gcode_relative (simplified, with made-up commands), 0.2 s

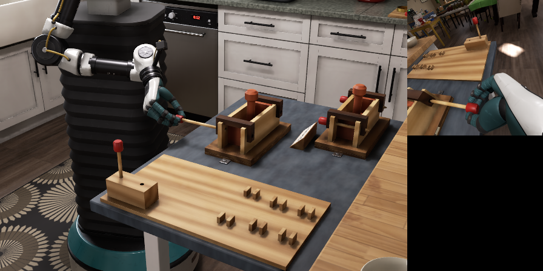R 341 -436 69, 78 -16 -60, -32 -93 -17, 15, tips 15 28 124, 23 58 125, 6 58 125, -10 43 56, -22 41 51. Base. Camera 694 -1682 638, -20 88 -43, 98 21 -1

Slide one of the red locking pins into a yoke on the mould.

G91 G1 X3.7 Y-0.8 Z-0.4 A0.0 B0.0 C0.0 S0.0
